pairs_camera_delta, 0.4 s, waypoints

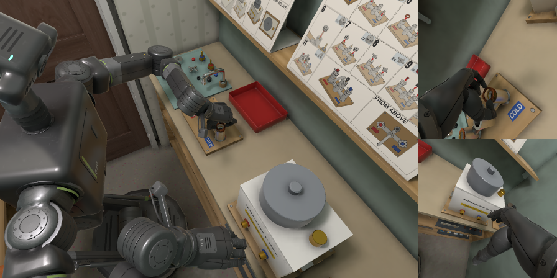R 8 247 556, 2 57 82, 99 -15 8, 96, tips 15 -12 123, 21 106 124, 4 106 125, -13 107 122, -28 104 102. L 46 -47 942, -2 37 93, -98 17 -9, 20, tips 17 -22 107, 17 -69 108, 6 -44 68, -10 -41 60, -22 -41 54. Base. Camera 834, -2 -57 -82

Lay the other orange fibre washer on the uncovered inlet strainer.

R: position x=+0 y=+0 z=+0 thumb thumb_x=+0 thumb_y=+0 thumb_z=+0 | L: position x=-1 y=-1 z=+1 rotation rx=-0.1 ry=+0.1 rz=+0.0 grip=-15 thumb thumb_x=-1 thumb_y=-2 thumb_z=-1 index index_x=+0 index_y=+4 index_z=-2 middle middle_x=+0 middle_y=+0 middle_z=+0 ring ring_x=+0 ring_y=+0 ring_z=+0 little little_x=+0 little_y=+0 little_z=+0 | base forward=+0 left=+0 turn_left=+0.0
